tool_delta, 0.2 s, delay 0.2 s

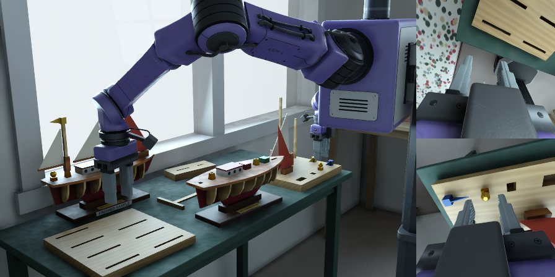R 422 509 1766, -1 100 0, -67 0 -74, 42. L -211 386 1039, 0 100 0, 51 0 86, 45. Base. Camera 598, 0 24 97, 100 2 0

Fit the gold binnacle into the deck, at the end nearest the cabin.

R499500519500500500500 L500500500
